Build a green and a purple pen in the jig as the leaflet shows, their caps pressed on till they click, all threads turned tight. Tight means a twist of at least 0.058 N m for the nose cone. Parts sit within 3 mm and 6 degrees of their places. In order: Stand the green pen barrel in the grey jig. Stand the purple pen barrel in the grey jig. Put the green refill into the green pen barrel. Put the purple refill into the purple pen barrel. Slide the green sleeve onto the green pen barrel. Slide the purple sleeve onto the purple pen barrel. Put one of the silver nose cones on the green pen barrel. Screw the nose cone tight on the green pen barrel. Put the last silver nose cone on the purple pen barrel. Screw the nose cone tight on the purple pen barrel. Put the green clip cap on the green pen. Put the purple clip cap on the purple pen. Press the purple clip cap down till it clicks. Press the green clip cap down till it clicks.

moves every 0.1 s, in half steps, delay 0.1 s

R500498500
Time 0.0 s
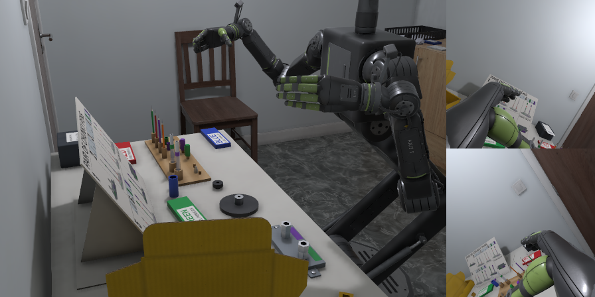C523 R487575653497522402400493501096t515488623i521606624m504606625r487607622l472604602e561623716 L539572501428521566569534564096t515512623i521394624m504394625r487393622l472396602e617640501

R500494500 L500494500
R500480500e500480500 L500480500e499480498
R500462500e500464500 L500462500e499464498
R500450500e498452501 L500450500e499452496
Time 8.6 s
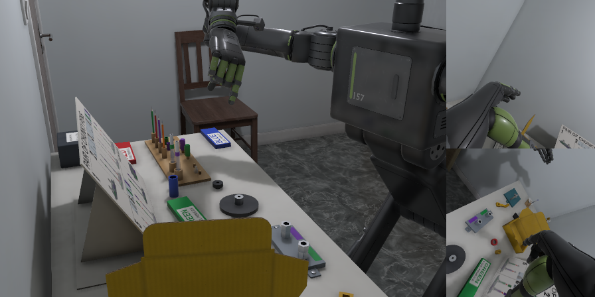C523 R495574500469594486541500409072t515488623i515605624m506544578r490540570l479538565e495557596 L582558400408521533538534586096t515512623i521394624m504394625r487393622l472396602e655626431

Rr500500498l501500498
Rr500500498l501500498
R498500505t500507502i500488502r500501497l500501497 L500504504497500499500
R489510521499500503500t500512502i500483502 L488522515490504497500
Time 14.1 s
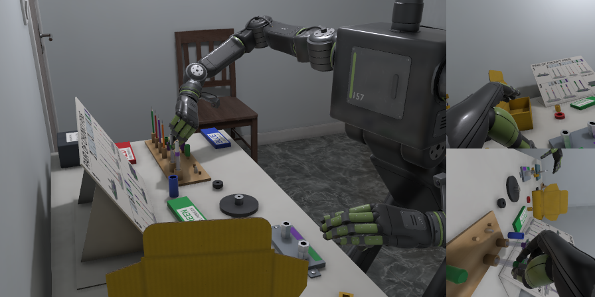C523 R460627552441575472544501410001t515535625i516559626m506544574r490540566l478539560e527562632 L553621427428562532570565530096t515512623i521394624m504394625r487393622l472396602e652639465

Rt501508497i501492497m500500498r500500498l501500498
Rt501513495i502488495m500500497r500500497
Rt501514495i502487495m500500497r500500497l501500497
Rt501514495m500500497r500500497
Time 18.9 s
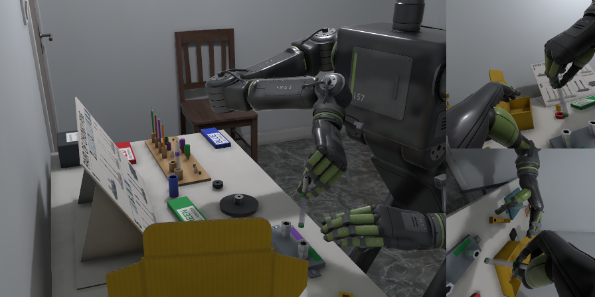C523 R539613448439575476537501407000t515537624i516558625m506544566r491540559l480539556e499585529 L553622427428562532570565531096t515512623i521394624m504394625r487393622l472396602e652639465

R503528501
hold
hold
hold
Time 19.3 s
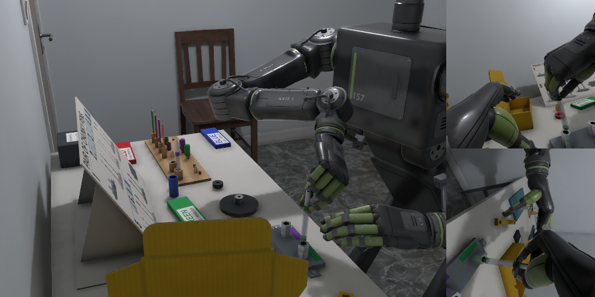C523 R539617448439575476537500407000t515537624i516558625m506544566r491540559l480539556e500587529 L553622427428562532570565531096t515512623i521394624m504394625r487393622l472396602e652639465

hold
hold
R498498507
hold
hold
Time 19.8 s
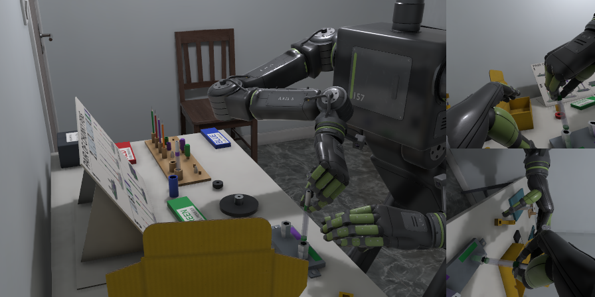C523 R539617449439576475538500407000t515537624i516558625m506544566r491540559l480539556e499587530 L553622427428562532570565531096t515512623i521394624m504394625r487393622l472396602e652639465

hold
R497504503497502497500
R495510504493502494500
R495512504
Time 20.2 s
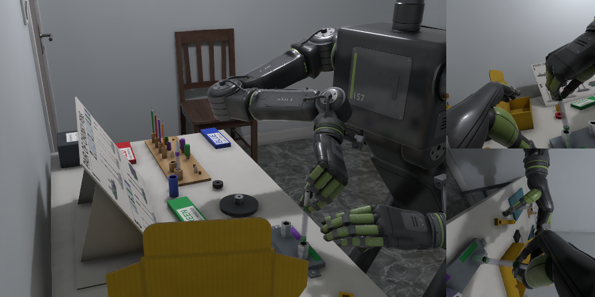C523 R539618449441576474537497407000t515537624i516558625m506544566r491540559l480539556e499589532 L553622427428562532570565531096t515512623i521394624m504394625r487393622l472396602e652639465

R497510503
R501508502499500498500
R501510502
hold
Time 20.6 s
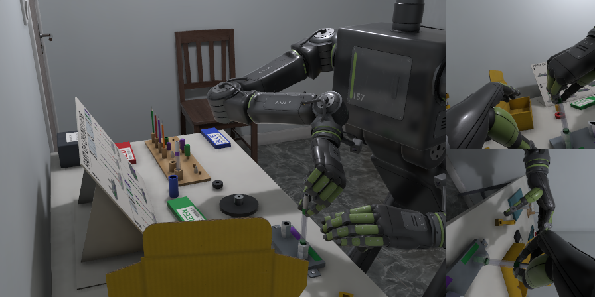C523 R539619449442577473537496407000t513538623i516559625m506544566r491540559l480539556e499590533 L553621427428562532570565531096t515512623i521394624m504394625r487393622l472396602e652639465

hold
hold
R497494503
R498482505
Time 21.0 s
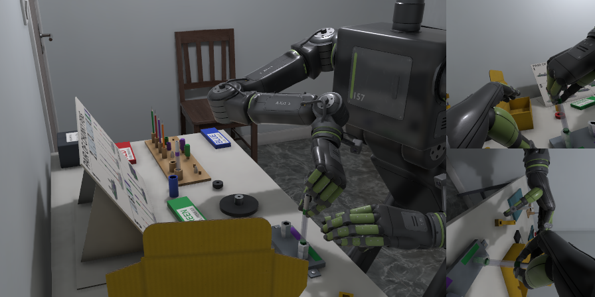C523 R539619449442577473537496407000t514538623i516559625m506544566r491540559l480539556e499590533 L553622427428562532570565531096t515512623i521394624m504394625r487393622l472396602e652639465

R499484503
hold
hold
hold
R499502503495498498500
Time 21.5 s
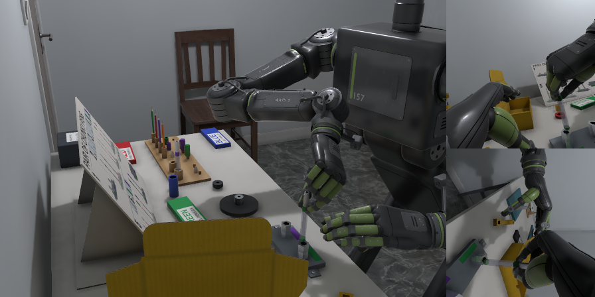C523 R538617449442577474537496407000t514538624i516559625m506544566r491540559l480539556e499589532 L553622427428562532570565531096t515512623i521394624m504394625r487393622l472396602e652639465

R499506503492498495500
R500508504494500496500
R501508504e500502504
R501508502
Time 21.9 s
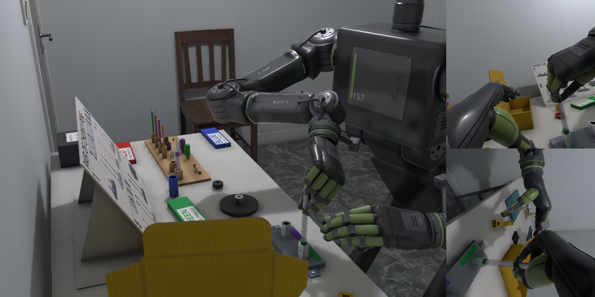C523 R538619449444577471537492407000t514538624i516559625m506544566r491540559l480539556e499591535 L553622427428562532570565531096t515512623i521394624m504394625r487393622l472396602e652639465

R500508500
hold
hold
hold
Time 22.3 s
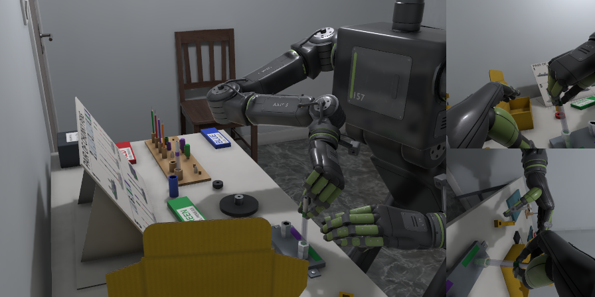C523 R538620449444577471537492407000t514538624i516559625m506544566r491540559l480539556e499591535 L553622427428562532570565531096t515512623i521394624m504394625r487393622l472396602e652638465

R501514504
R501530504
R499532503
R499522503
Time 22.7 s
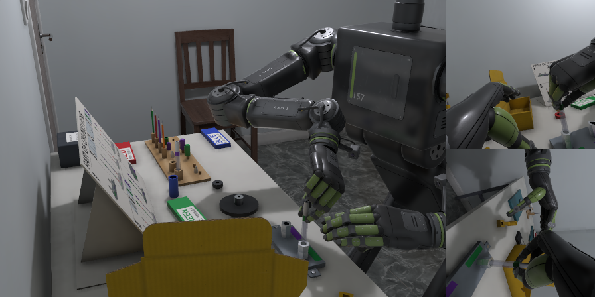C523 R539625449444577471537492408000t514538624i516559625m506544566r491540559l480539556e500594536 L553622427428562532570565531096t515512623i521394624m504394625r487393622l472396602e652638465

R501512502
hold
hold
hold
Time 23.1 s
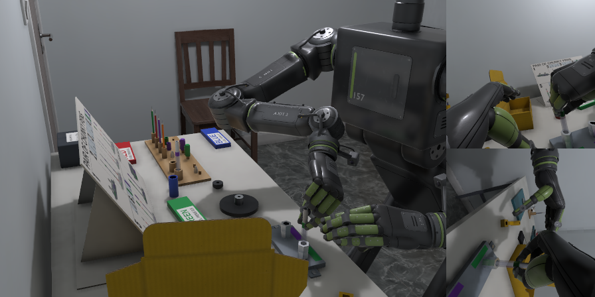C523 R539627449444577470537492408000t514538623i516559625m506544566r491540559l480539556e500595537 L553621427428562532570565531096t515512623i521394624m504394625r487393622l472396602e652638465

R499500503t501506498i501493498l500499501
Rt501500500i500499500l500500501
Rt500498500i500502500l500501500
Rt500496500i499504500l500501500
Rt501494500i500506500m500500502r500500502
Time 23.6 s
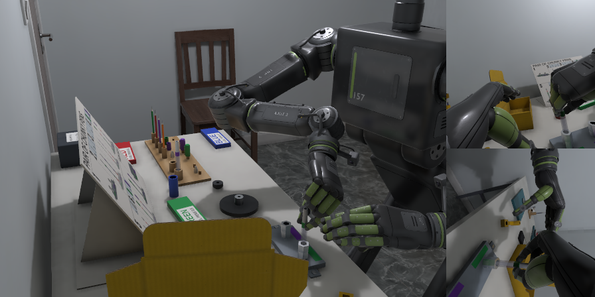C523 R539627449444577471537492408002t514535624i516560625m506544566r491540558l479539556e500595537 L553622427428562532570565531096t515512623i521394624m504394625r487393622l472396602e652638465

Rt501493501m500501503r500499503l500500502
Rm500501504r499501504
Ri499500500m500501503r500500504
Rr500501503l500500502
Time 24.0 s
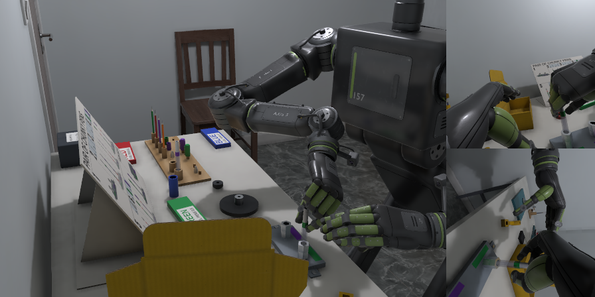C523 R538627449444577471537492407012t515529625i516566626m507545570r490540562l479539558e500595537 L553622427428562532570565531096t515512623i521394624m504394625r487393622l472396602e652638465

Rm500500502r500500502
Rr500500502
hold
Rm500500501
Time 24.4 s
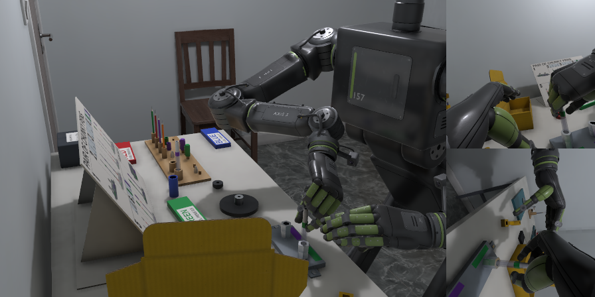C523 R538627449444577471537492407012t515528625i515565626m507545572r490540565l478539560e500595537 L553622427428562532570565531096t515512623i521394624m504394625r487393622l472396602e652638465

hold
Rm500499501
R501480502
R501454502m500499501
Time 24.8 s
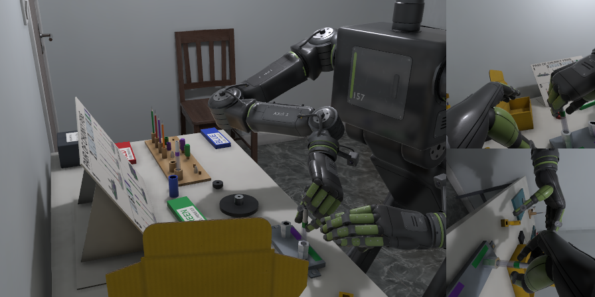C523 R538627449444577471537492407012t515528625i515565626m507544573r490540565l478539560e500595536 L553622427428562532570565531096t515512623i521394624m504394625r487393622l472396602e652638465

R496428508
R488410515m499500501e479444495
R473420536e469446526
R452444560e467460566
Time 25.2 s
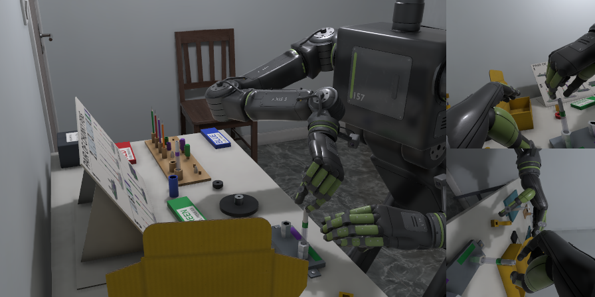C523 R537611451444577470537491408011t515528625i515565626m506544574r490540565l478539560e495585537 L553622427428562532570565531096t515512623i521394624m504394625r487393622l472396602e652639465

R439472578503500501500e466474598
R434488586e473480617
R432494587
R432494587501500502500
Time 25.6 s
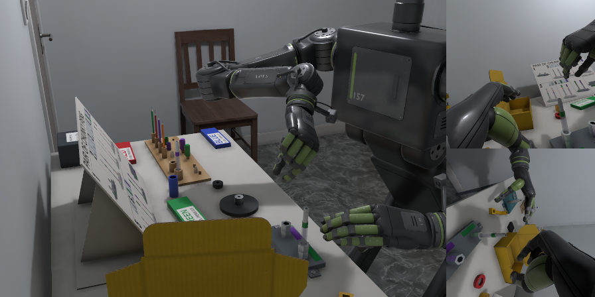C523 R524606467443577471537493408012t515528625i515565626m506544574r490540566l478539560e490580562 L553622427428562532570565531096t515512623i521394624m504394625r487393622l472396602e652639465

R432494587503500503500
R431494585
R433494584
R431496585503500501500
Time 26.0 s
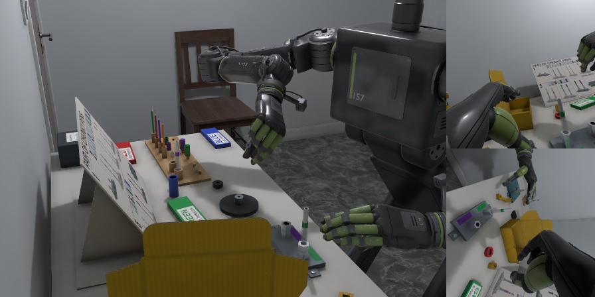C523 R509605485442577472538494408012t515528625i515565626m506544574r490540566l478539560e494575592 L553621427428562532570565531096t515512623i521394624m504394625r487393622l472396602e652639465

R432496587503500503500
R429494586
R431494585503502501500
R431494585503502503500
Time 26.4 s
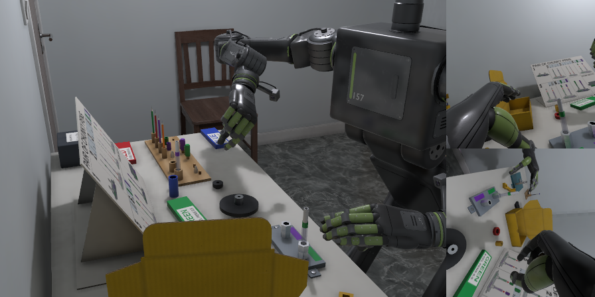C523 R494604504441576473538496407012t515528625i515565626m506544574r490540566l478539560e508568616 L553621427428562532570565530096t515512623i521394624m504394625r487393622l472396602e652639465

R431494583
R431496583
R431496585503500501500
R431494585503498503500
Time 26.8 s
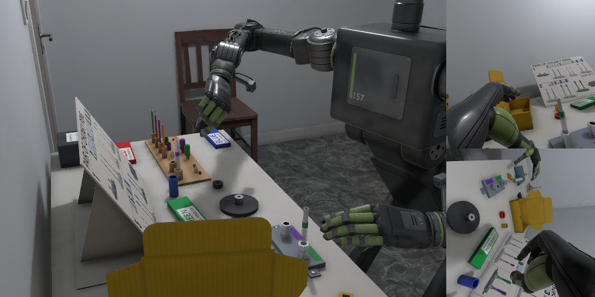C523 R479603522440576474537497407012t515528625i515565626m506544574r490540566l478539560e521562629 L553621427428562532570565530096t515512623i521394624m504394625r487393622l472396602e652639465

R439504576
R447518564
R465532543503500501500
R482540520
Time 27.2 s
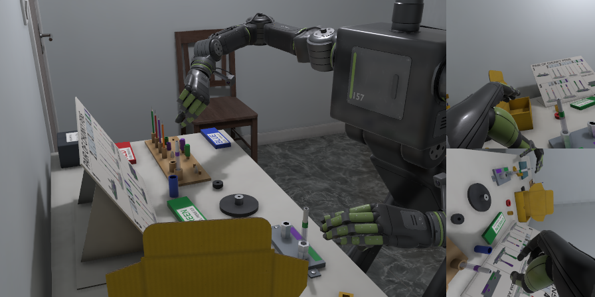C523 R466606538439575475537499407012t515528625i515565625m506544574r490540566l478539560e527560632 L553621427428562532570565530096t515512623i521394624m504394625r487393622l472396602e652639465

R495532504
hold
Ri501500500
hold
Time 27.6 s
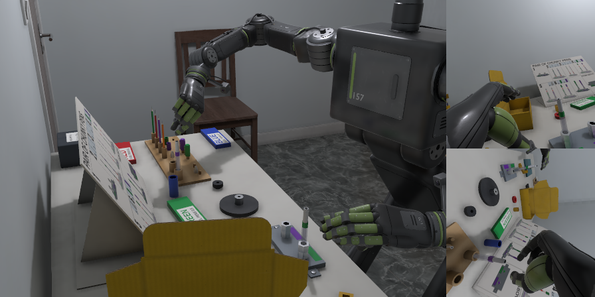C523 R465611540439575475537500407012t515528625i515565626m506544574r490540566l478539560e527560632 L553621427428562532570565530096t515512623i521394624m504394625r487393622l472396602e652639465

R502498499
Ri499500500
R501506497
R500526496
R500546496
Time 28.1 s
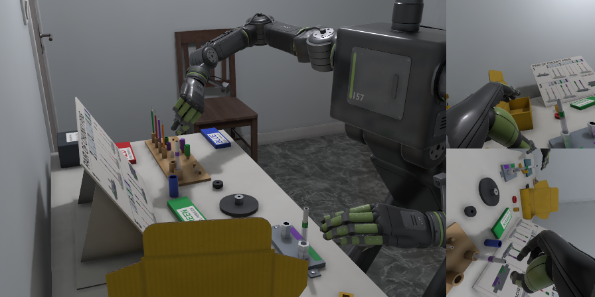C523 R465612540439575475537500407012t515528625i515565626m506544574r490540566l478539560e527560632 L553621427428562532570565530096t515512623i521394624m504394625r487393622l472396602e652639465

R501560497
R501560497
R501548497
R501530497
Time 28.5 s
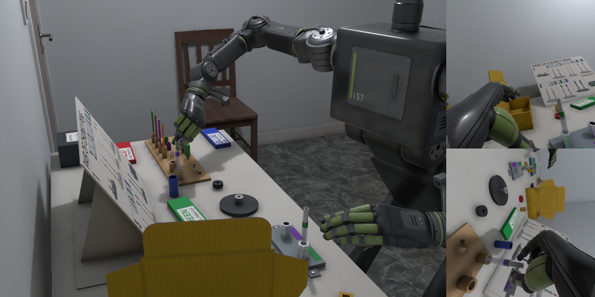C523 R465625540439575475537500407012t515528625i515565626m506544574r490540566l478539560e524562630 L553621427428562532570565530096t515512623i521394624m504394625r487393622l472396602e652639465

R502512499
R502502499
hold
hold
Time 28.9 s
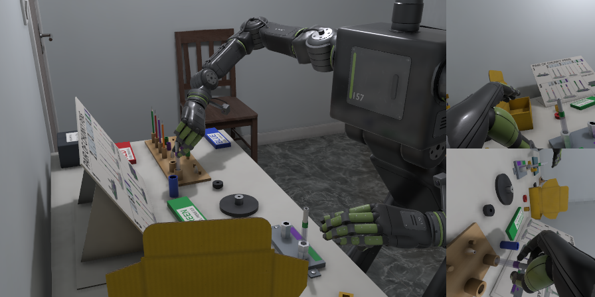C523 R465627540439575475538500407012t515528625i515565626m506544574r490540566l478539560e523562630 L553621427428562532570565530096t515512623i521394624m504394625r487393622l472396602e652639465

hold
hold
R500498496
R502498495
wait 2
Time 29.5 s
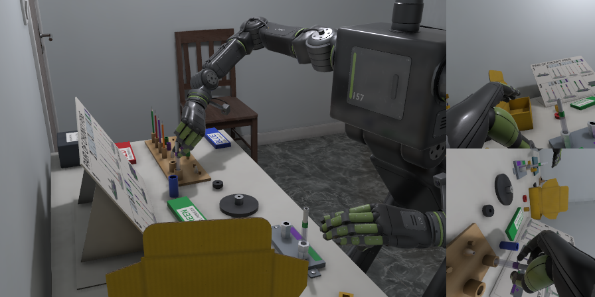C523 R465627539439575475537500407012t515528625i515565626m506544574r490540566l478539560e523562630 L553621427428562532570565530096t515512623i521394624m504394625r487393622l472396602e652639465

Rt500502500i500498500
Rt500506500i500494500
hold
Rt501506500i501494500
Rt501505500i501494500
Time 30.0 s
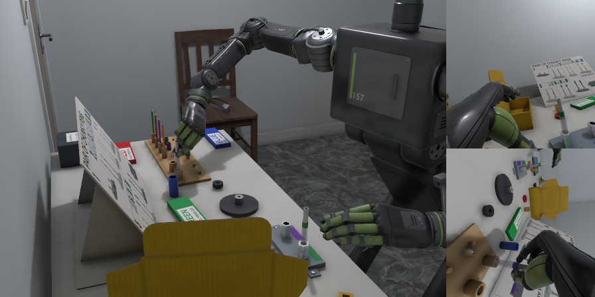C523 R465627539439575475538500407003t515534625i516559626m506544574r490540566l478539560e523562630 L553621427428562532570565530096t515512623i521394624m504394625r487393622l472396602e652639465

Rt500505500i501494500
Rt500504498i500495498
Rt501510496i502490496m501500498r500501498l501500498
Rt502515494i503486494m501500497r500500497
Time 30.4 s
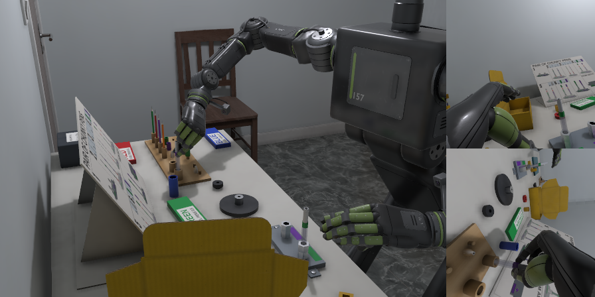C523 R465627539439575475537500407001t515535625i516557626m506544574r490540565l479539559e523562630 L553621427428562532570565530096t515512623i521394624m504394625r487393622l472396602e652639465

Rm500500497l501500497
Ri502486494m500500497r500500497
Rt501514495m500500497r500500497l501500497
Rm500500497
Rm500500497r499500497l501499499
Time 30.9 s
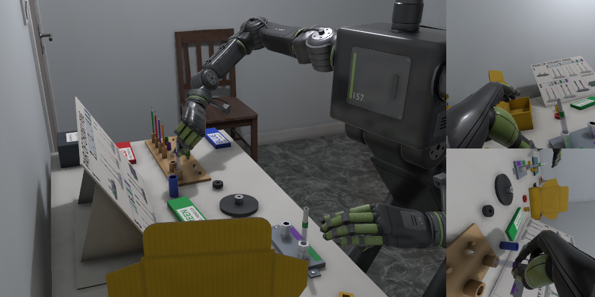C523 R465627539439575475537500407000t515536624i517557625m506544569r491540561l479539555e523562630 L553621427428562532570565530096t515512623i521394624m504394625r487393622l472396602e652639465

Ri502486495l501499502
hold
hold
hold
Rl501499501
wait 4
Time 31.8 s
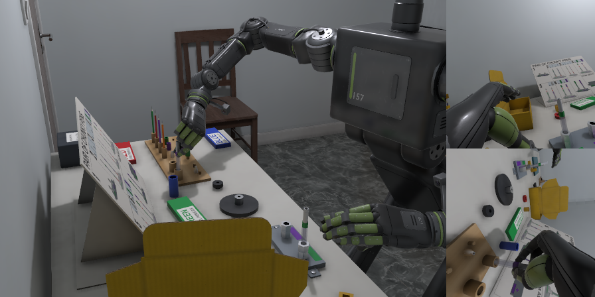C523 R465627539439575475538500407000t515536624i517557625m506544567r490540559l480537557e523562630 L553621427428562532570565530096t515512623i521394624m504394625r487393622l472396602e652639465

R499472498
R501444497
R510422488500498500500
R524416474500494500500
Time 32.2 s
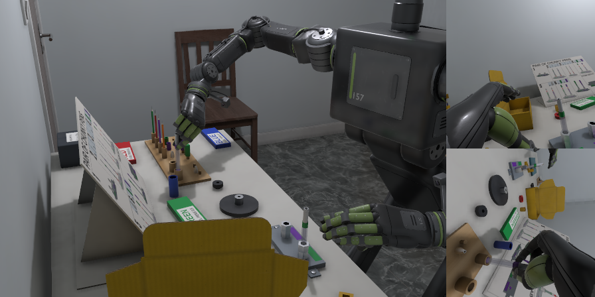C523 R466618538439575475538500408000t515536624i517557626m506544567r490540559l480537557e525561631 L553621427428562532570565530096t515512623i521394624m504394625r487393622l472396602e652639465

R544436452500486500500
R562466432500478500500
R573486422500472500500
R575494419500468500500
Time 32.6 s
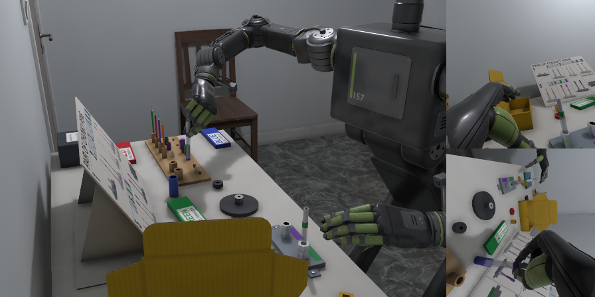C523 R478609525443575466551500414000t515536624i517557626m506544567r490540559l480537557e521562629 L553621427428562532570565530096t515512623i521394624m504394625r487393622l472396602e652639465

R576498418500466500500
R576498418499464498500e446518452 Le501500502
R575498419499464498500
R573496420500464500500
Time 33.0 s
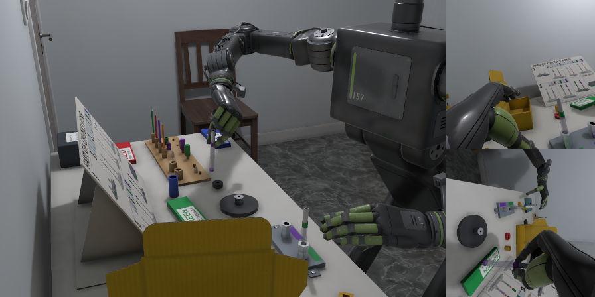C523 R494608508454575453571500430000t514536624i517557626m506544567r490540559l480537557e510566619 L553621427428562532570565530096t515512623i521394624m504394625r487393622l472396602e652639465

R576500418500462500500
R575498419500462500500
R575498419499462498500e445516409
R573496420497464499500e452514405
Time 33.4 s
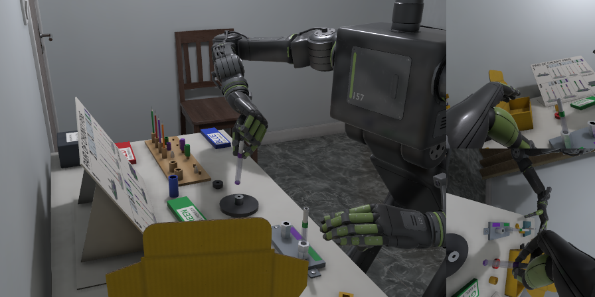C523 R511608490469575442588499452000t514536624i517557626m506544567r490540559l480537557e498571601 L553621427428562532570565530096t515512623i521394624m504394625r487393622l472396602e652639465

R575496419498466501500e457510394
R573500422500468500500
R567510428500474500500
R555522441499478498500
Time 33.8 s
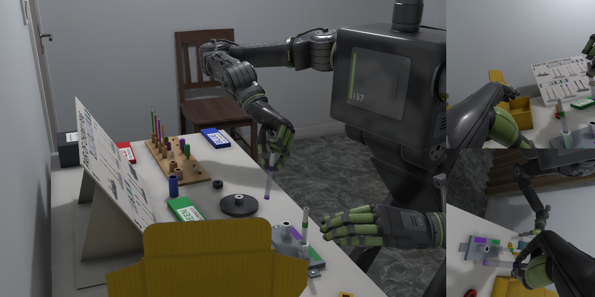C523 R526609473483575436596499474000t514536624i517557626m506544567r490540559l480537557e490574579 L553622427428562532570565531096t515512623i521394624m504394625r487393622l472396602e652639465

R535534463497484499500
R516540486498490501500
R506526498
hold
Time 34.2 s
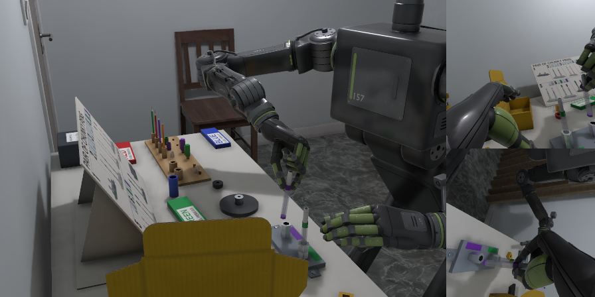C523 R532616467489575435598499482000t514536624i517557626m506544567r490540559l480537557e490579572 L553622427428562532570565531096t515512623i521394624m504394625r487393622l472396602e652639465

R501498502500500500500
hold
R498500501499500498500
R496502501498500490500
R496506501499500481500
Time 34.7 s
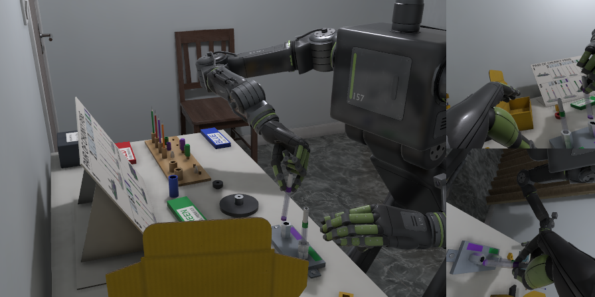C523 R531617467490575435598498482000t514536624i517557626m506544567r490540559l480537557e490580572 L553622427428562532570565531096t515512623i521394624m504394625r487393622l472396602e652639465

R499504503499500485500
R499500503
hold
hold
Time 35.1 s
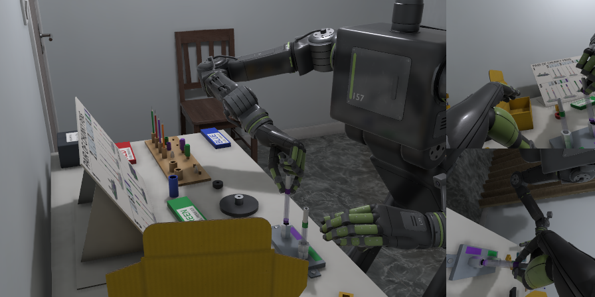C523 R531617468496575434598490482000t514536624i517557626m506544567r490540559l480537557e491583573 L553621427428562532570565531096t515512623i521394624m504394625r487393622l472396602e652639465

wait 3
R503500503
hold
hold
R501498502
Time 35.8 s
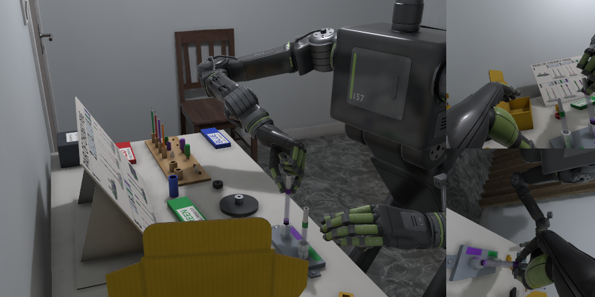C523 R531618468496575434598490482000t514536624i517557626m506544567r490540559l480537557e491583574 L553621427428562532570565531096t515512623i521394624m504394625r487393622l472396602e652639465

hold
R501500502
R500502500502500499500
R500504500
R500506500
R501508502
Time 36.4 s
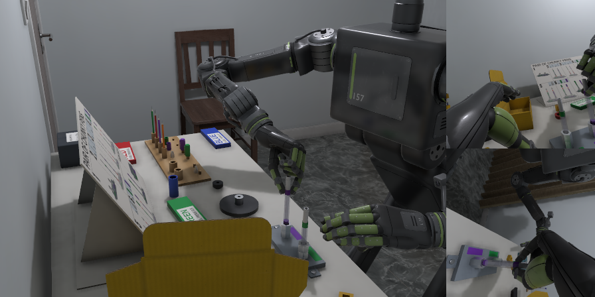C523 R531619468496576435598490482000t514536624i517557626m506544567r490540559l480537557e491583573 L553622427428562532570565531096t515512623i521394624m504394625r487393622l472396602e652639465

R503508501
R500506500
R500504500
hold
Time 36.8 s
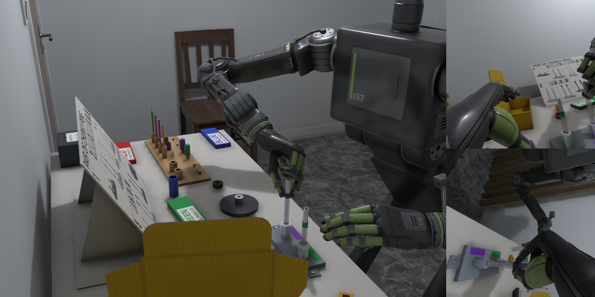C523 R531621468496576435598490482000t514536624i517557626m506544567r490540559l480537557e491584573 L553621427428562532570565531096t515512623i521394624m504394625r487393622l472396602e652639465

hold
hold
R501514502e501500502
R501528502
R501530502
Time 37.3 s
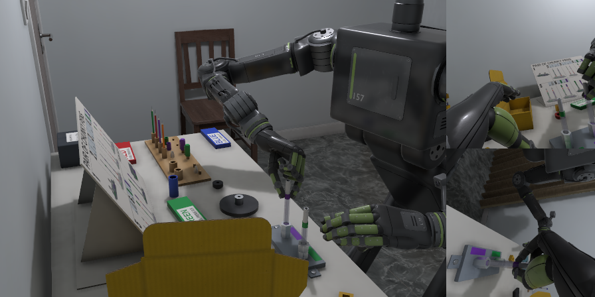C523 R531623468496576435598490482000t514536624i517557626m506544567r490540559l480537557e491585574 L553621427428562532570565531096t515512623i521394624m504394625r487393622l472396602e652639465

R503524501
hold
R500502500
hold
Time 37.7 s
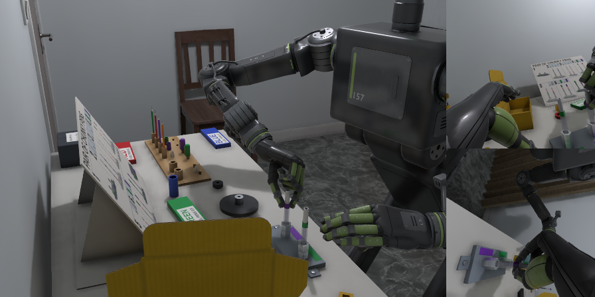C523 R531627468496576435598490482000t514536624i517557626m506544567r490540559l480537557e492586574 L553622427428562532570565531096t515512623i521394624m504394625r487393622l472396602e652639465

R501500502
Rt501510497i501489496l500499501
Rt500503499i500496499l500500501
Rt500499500i500501500l500501500
Rt500497500i500503500l500501500
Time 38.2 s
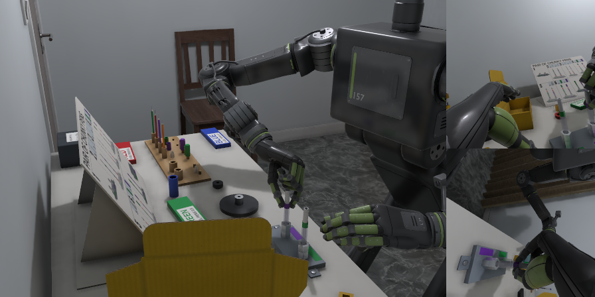C523 R531627468496576435598490482001t513535624i516558626m506544567r490540559l479537557e492586574 L553621427428562532570565531096t515512623i521394624m504394625r487393622l472396602e652639465

Rt501495500i500505500
Rt501493500i499507499m500500502r500500503l501501501
Rt501495501i499505500m500501503r500500504l501501501
Rt501498500m500501504
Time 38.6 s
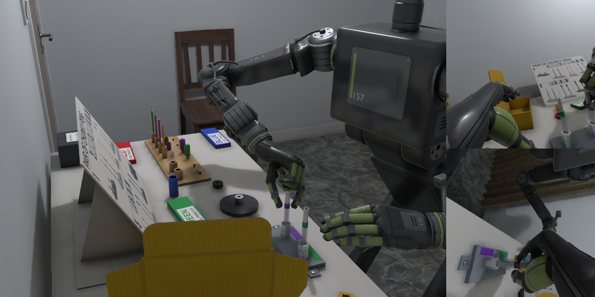C523 R531627468496576435598490482011t514529624i516565625m506544568r490540561l479538558e492586574 L553621427428562532570565531096t515512623i521394624m504394625r487393622l472396602e652639465

Rm500500502r500500502l500501501
Rm500500502r500500502
Rm500500502r500500502
Rr500500502l500500501
